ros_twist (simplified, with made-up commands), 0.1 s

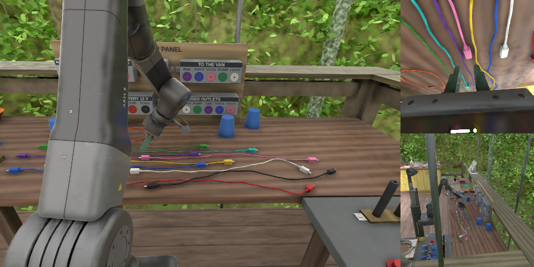R 521 -8 60, 10 52 -85, -98 19 0, 24. Base. Camera -136 -151 443, 89 -7 -46, -7 -100 2

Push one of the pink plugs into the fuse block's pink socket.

twist: {linear: {x: -0.008, y: -0.004, z: -0.023}, angular: {x: 0.00, y: 0.00, z: 0.25}}
gripper: {position: 0.024}
cmd_vel: {linear: {x: 0.000, y: 0.000}, angular: {z: 0.00}}
